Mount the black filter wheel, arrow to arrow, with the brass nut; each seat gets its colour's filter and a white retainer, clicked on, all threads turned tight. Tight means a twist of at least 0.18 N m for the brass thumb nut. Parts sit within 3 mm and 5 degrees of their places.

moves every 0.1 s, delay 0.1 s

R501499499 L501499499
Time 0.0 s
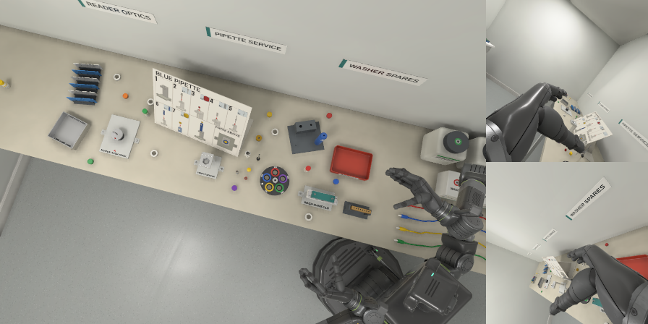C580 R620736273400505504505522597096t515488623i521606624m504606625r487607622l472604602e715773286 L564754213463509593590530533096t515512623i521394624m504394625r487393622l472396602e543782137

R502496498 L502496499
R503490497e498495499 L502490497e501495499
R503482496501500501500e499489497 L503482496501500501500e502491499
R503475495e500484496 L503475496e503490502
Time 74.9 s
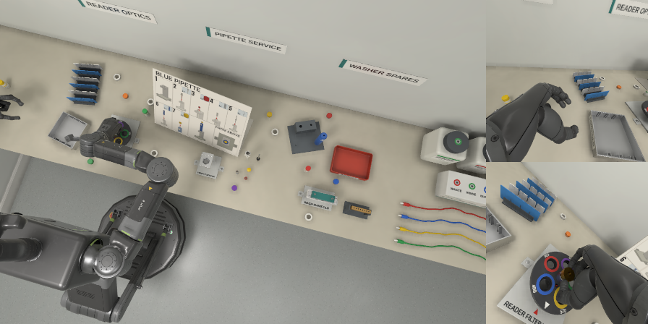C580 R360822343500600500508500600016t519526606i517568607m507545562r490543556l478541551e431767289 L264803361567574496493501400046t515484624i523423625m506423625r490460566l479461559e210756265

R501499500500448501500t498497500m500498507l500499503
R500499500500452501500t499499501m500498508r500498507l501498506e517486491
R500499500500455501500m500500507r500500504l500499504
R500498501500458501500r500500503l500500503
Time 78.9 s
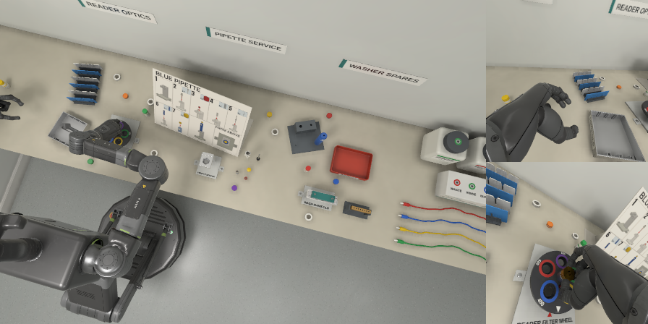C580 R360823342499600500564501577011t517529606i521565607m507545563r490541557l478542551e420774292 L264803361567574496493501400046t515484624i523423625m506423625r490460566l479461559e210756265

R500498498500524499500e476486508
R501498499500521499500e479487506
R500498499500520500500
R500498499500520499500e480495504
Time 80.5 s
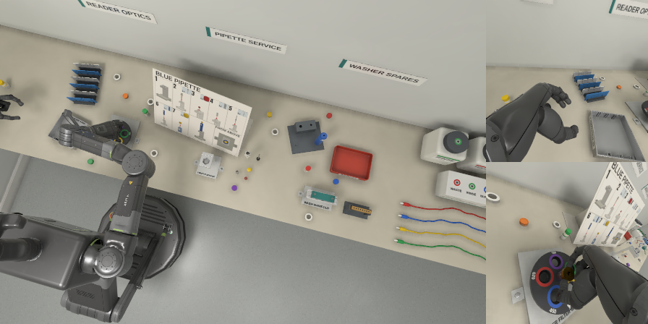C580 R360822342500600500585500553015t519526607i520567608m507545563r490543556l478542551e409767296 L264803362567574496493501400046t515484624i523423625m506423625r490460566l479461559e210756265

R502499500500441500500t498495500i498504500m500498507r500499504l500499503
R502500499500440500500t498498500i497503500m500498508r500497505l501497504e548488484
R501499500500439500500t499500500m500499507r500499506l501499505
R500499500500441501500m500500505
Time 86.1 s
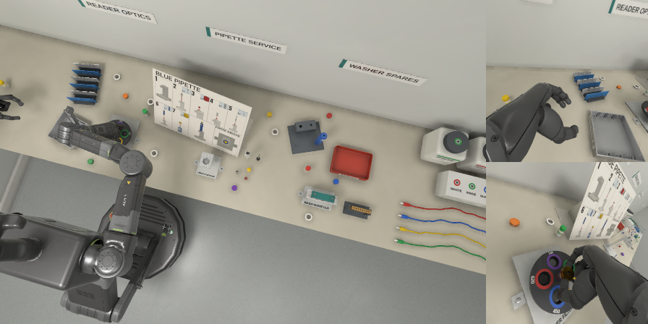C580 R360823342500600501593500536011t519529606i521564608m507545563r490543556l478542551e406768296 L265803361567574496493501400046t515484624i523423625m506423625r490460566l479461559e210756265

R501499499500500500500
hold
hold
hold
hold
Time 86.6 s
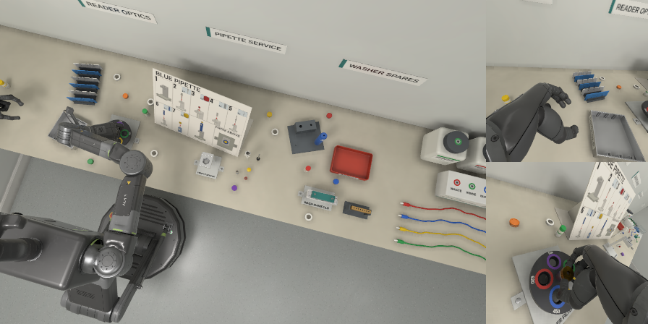C580 R360823342500600501593499537011t519529606i521564608m507545563r490543556l478542551e406768296 L264803361567574496493501400046t515484624i523423625m506423625r490460566l479461559e210756265

R501499499500500500500
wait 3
R500499500499499501500t502512495i499487493
R500499501498497501500t500503499i499497499
R500498501499491501500t500499500i501500500
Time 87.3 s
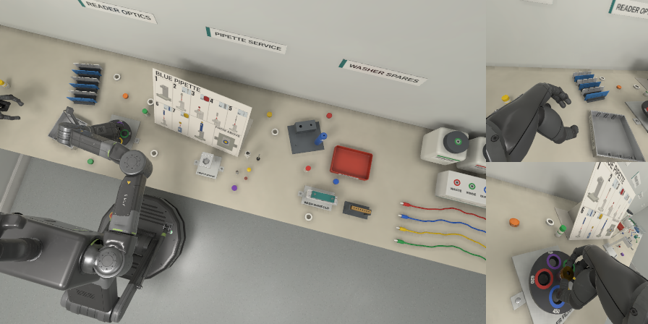C580 R360823342500600501593500537011t520529606i520564608m507545563r490543556l478542551e406768296 L265803361567574496493501400046t515484624i523423625m506423625r490460566l479461559e210756265

R501499501499484500500t500498500i502501500
R501499501500468500500t500498500i501501500
R501499501500452500500t500497499i501501499e538487493
R502499500500442500500t498494501i499505500m500499503r500499502l500499501
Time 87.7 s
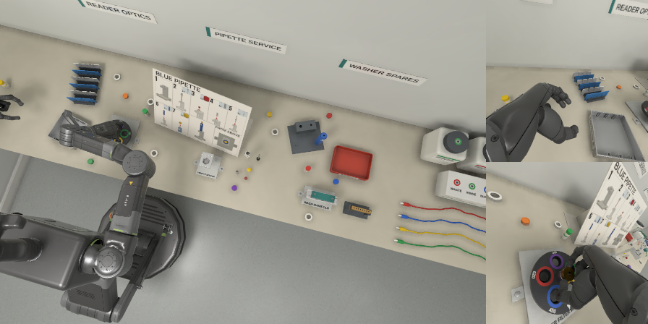C580 R360823342500600499583501556014t520527607i521567609m507545563r490543556l478542551e411767295 L264803361567574496493501400046t515484624i523423625m506423625r490460566l479461559e210756265

R503499499500440500500t497494500i498505499m500499507r500498506l501497503e549486485
R502499499500440501500t497498500m500498507r500499504l501497504
R501499500500440501500i498501499m500499507r500497504l500499504e543491481
R500499500500443501500i498500500m500500505r500499505l500500503
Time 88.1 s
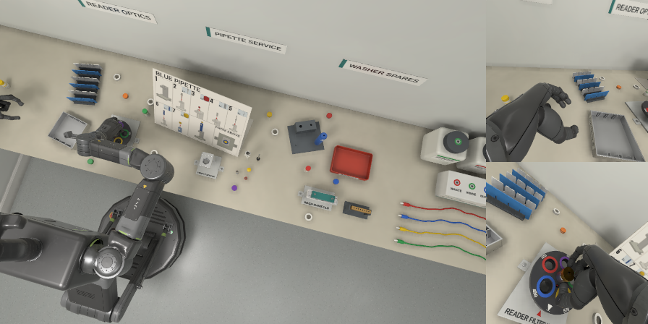C580 R361823343501600499519501598022t517521607i519571608m507543568r490541560l478540553e429762290 L265803361567574496493501400046t515484624i523423625m506423625r490460566l479461559e210756265

R500499500500447501500t500501500e524487487
R500499500500452501500m500501502l501500502
R500498501500457501500r500500502
R500499500500461501500l501500502
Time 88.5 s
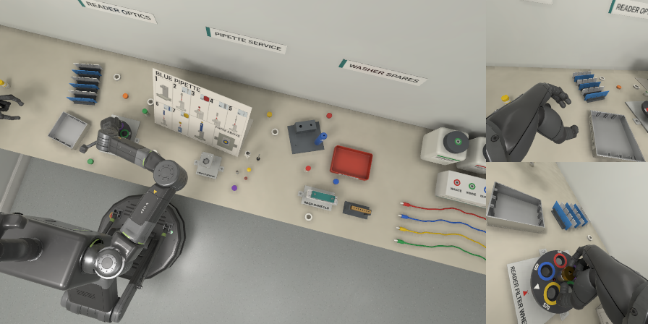C580 R360823343502600499450502586020t517522606i517572608m507543573r490540565l478540557e440758285 L265803361567574496493501400046t515484624i523423625m506423625r490460566l479461559e210756265

R500498501500463501500r500500501
R500499501500462501500l500500502
R499499500501461500500e490528504
R499499499501458500500e482539506
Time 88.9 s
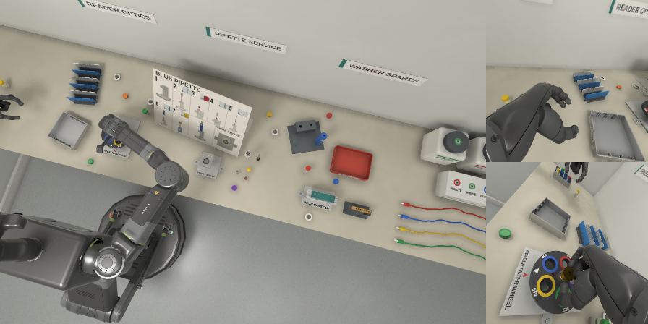C580 R360823344501600499411501545020t517523607i517572608m507544574r490540566l479539559e440763285 L265803362567574496493501400046t515484624i523423625m506423625r490460566l479461559e210756265

R499499498500452500500
R500500498500446500500
R499499499500442500500
R499499498500446501500
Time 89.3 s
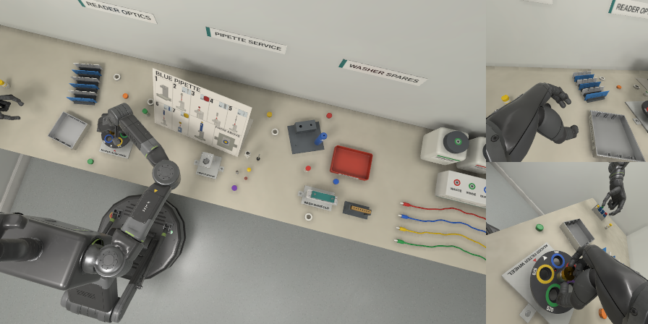C580 R360823344501600500400501492020t517523607i517571608m507544574r490540566l478540559e431772288 L265803362567574496493500400046t515484624i523423625m506423625r490460566l479461559e210756265

R499498498500466500500
R501498498501486500500
hold
hold
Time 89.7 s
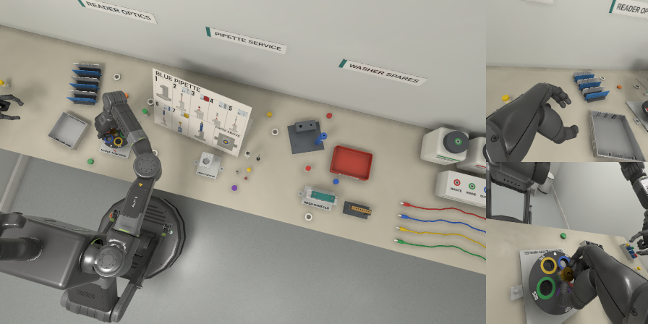C580 R359823343500600501416500445020t517523607i517572608m507544574r490540566l478540559e416771293 L264804362567574496493500400046t515484624i523423625m506423625r490460566l479461559e210756265

hold
hold
R500499500499501499500t500504500i500496500
R501499499499503499500t500505500i500495500
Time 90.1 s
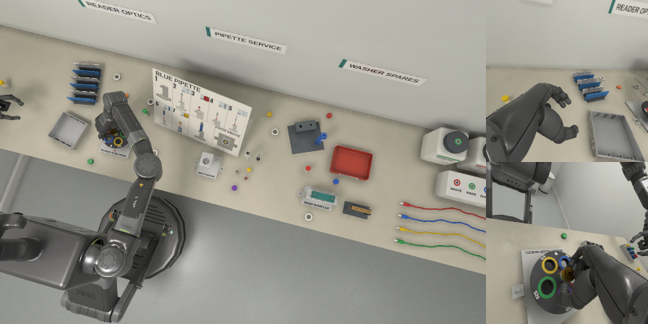C580 R359823343500600501416500445020t517523607i517572608m507544574r490540566l478540559e416771293 L265803362567574496493501400046t515484624i523423625m506423625r490460566l479461559e210756265

R501499499499506500500i500495500
R501499499500511500500i501495500
R501499499500526500500t500497500i500499500
R502499499501543500500t501508496i502490495m500500499r500501499l501500499e545504483
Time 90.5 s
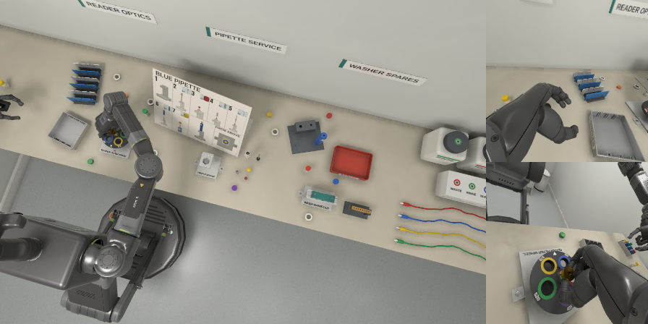C580 R359823343501600500411501455014t516527607i517566608m507544574r490540566l478540559e420772292 L265803362567574496493500400046t515484624i523423625m506423625r490460566l479461559e210756265

R503499499501553500500t503519491i504482489m500500497r500500497l501500497
R503498499501554500500t503527487i505476484
R503498499500550501500t504524488m500500497r500500497
R502497498500547501500t506525488i499475485m500500497r500500497l500500498e525484488
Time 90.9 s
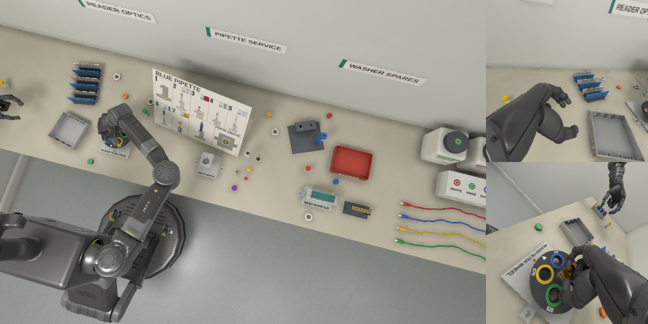C580 R360823344502600499401502511009t515529605i524564606m507544571r490540564l479540557e434772286 L265803362567574496493501400046t515484624i523423625m506423625r490460566l479461559e210756265

R502497498501544501500t507525487m500500497l501500498
R502497499501543500500m500500497r500500497l501501498e509490496
R501498498501544501500t504525485i505474483m500500497r500500497l500501498
R501499498500547500500
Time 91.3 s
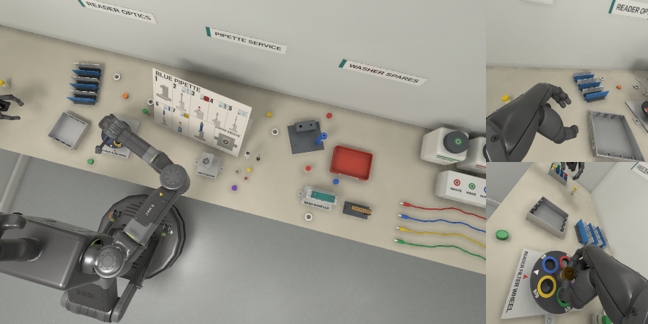C580 R360823343501600499424501565009t518530606i518565608m507544568r490540561l479540555e442767283 L265803361567574496493501400046t515484624i523423625m506423625r490460566l479461559e210756265

R501498498500550500500m500500497r500501497l500500498
R501498498500553500500
R501498498501556500500m500501497l500501498
R500498498501557500500e459507520
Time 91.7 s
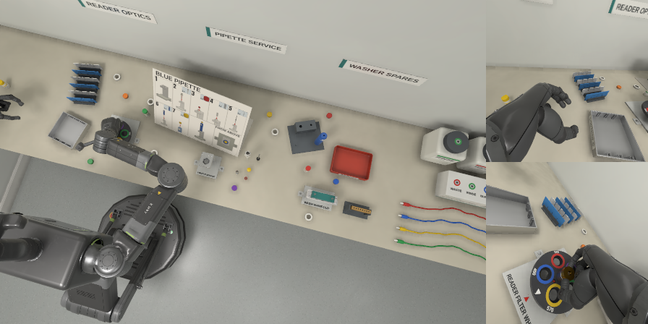C580 R360823343500600499489501599009t518530606i518565607m507544564r490541557l479540552e435771286 L265803362567574496493500400046t515484624i523423625m506423625r490460566l479461559e210756265

R500498498500557500500r500501499
R500498498500544500500
R501498499500524499500
R501498499r499502499
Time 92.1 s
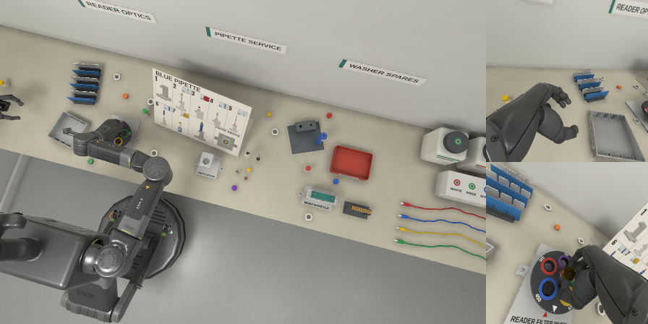C580 R360823342499600500548501588010t517530606i518565607m507545563r490541556l478542551e423773291 L264803362567574496493500400046t515484624i523423625m506423625r490460566l479461559e210756265

R501499499500497501500
R501499499500496501500
hold
hold
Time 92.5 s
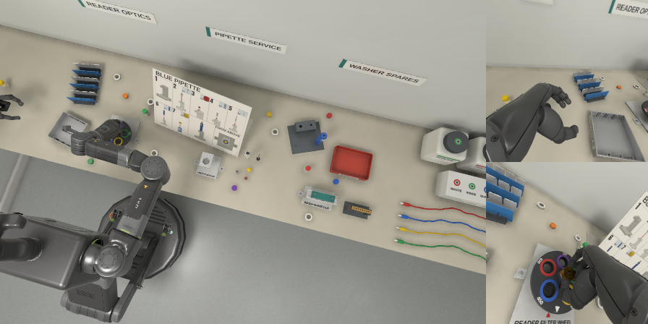C580 R360823342499600500551501586010t518530606i518565607m507545563r490543556l478542551e422774291 L265803361567574496493501400046t515484624i523423625m506423625r490460566l479461559e210756265

hold
R501498499500503499500
R502497498500506499500
R501497499500511499500
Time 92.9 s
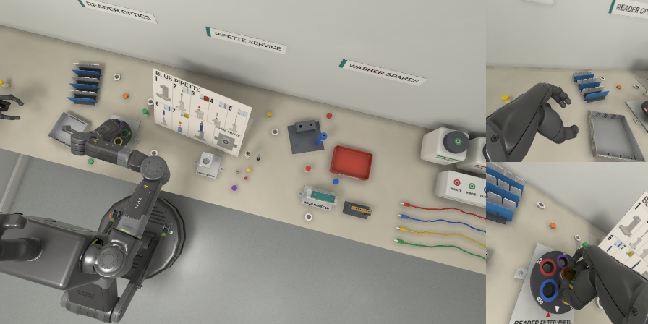C580 R360823342500600500553500585010t518530606i518565607m507545563r490543556l478542551e422774291 L265803361567574496493501400046t515484624i523423625m506423625r490460566l479461559e210756265

R501498499500513500500
R501498498500515500500
R501498498500515500500e486495505
R501498499500515500500e484488507
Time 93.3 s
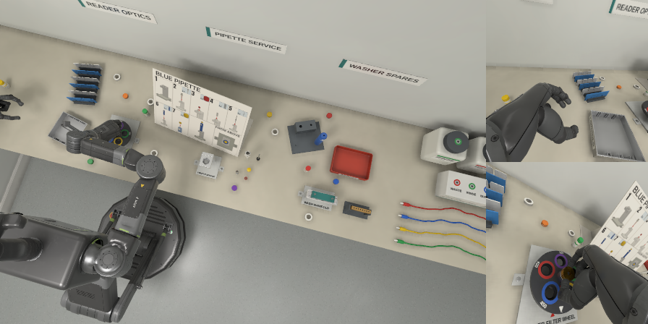C580 R360823342500600500567500574010t518530606i518565607m507545563r490543556l478542551e418775292 L264803362567574496493501400046t515484624i523423625m506423625r490460566l479461559e210756265

R501498499500515500500e486484507
R501498498500515500500e486487506
R501498498500516500500
R501498499500516500500
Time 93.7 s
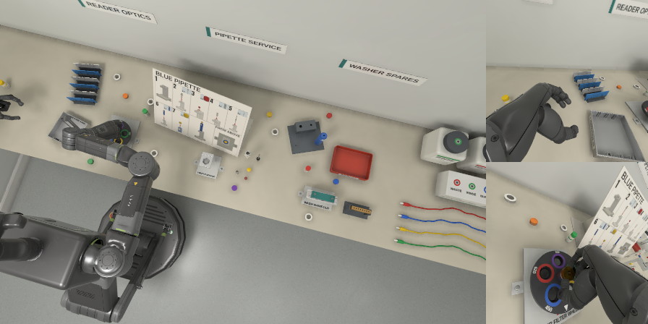C580 R360823342500600500580500560010t518530606i518565607m507545563r490543556l478542551e413770295 L264803362567574496493501400046t515484624i523423625m506423625r490460566l479461559e210756265

R501498499500516500500e485495503
R501498499500515500500e486490503
R501497499500514500500
R502498499500509500500
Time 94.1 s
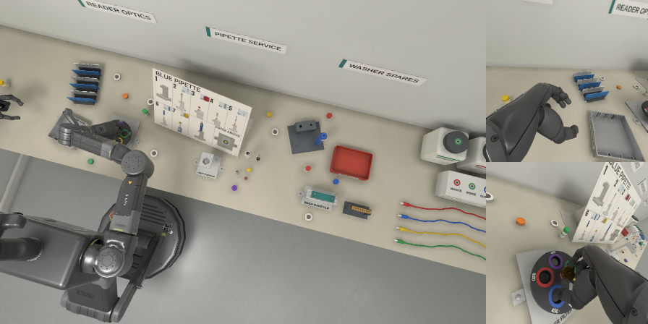C580 R360823342500600500591500542010t518530606i518565607m507545563r490543556l478542551e408768296 L264803361567574496493501400046t515484624i523423625m506423625r490460566l479461559e210756265

R502498499
hold
hold
R501499499
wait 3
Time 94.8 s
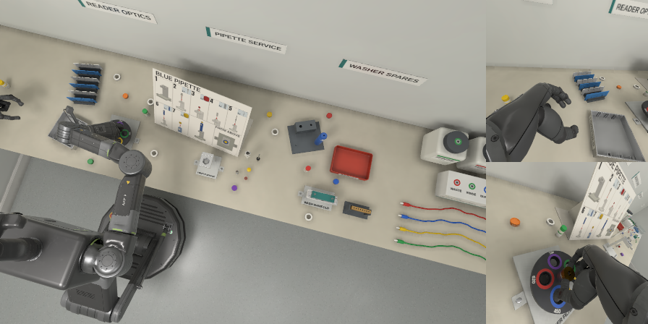C580 R360823342500600500593500536010t518530606i518564607m507545563r490543556l478542551e406768296 L265803361567574496493501400046t515484624i523423625m506423625r490460566l479461559e210756265

R502498499500499500500t501516492i503483491
R502498499500497500500t500503499i500496499
R502498499500491500500t500499500i499500500
R502498499500483501500t500498500i499501500
R503499500500468501500t499498499i500501499
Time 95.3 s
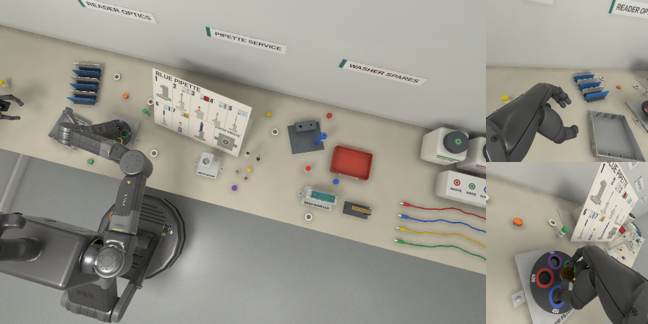C580 R360823342500600500589500546013t518528607i517566609m507545563r490543556l478542551e408768296 L264803362567574496493501400046t515484624i523423625m506423625r490460566l479461559e210756265

R503499500500453500500t499498499i500502499e539487493
R502499500500443500500t498495499i499505499m500499503r500498502l500499502
R502499499500441500500t498495500m500499506r500499504l501498503e549486485
R501499499500440501500r501497505l501498506
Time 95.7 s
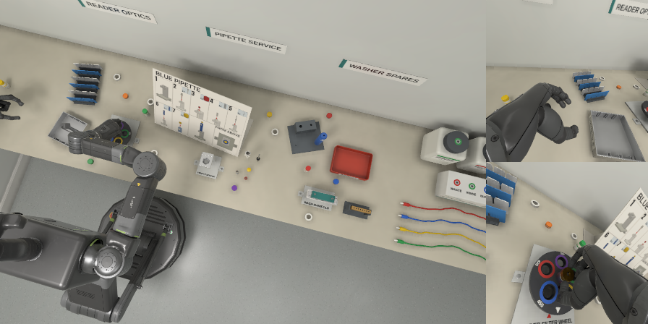C580 R361823342501600500550500587018t517524606i517570607m507544564r490542557l478541552e420764294 L265803361567574496493501400046t515484624i523423625m506423625r490460566l479461559e210756265

R500499499500440501500t500499500m500500506r500499506l500500504e544490480
R500499500500440501500t500501500m499500506l500500502
R500499500500441500500i500499500r500500504l500500502e529486484
R500499500500447501500
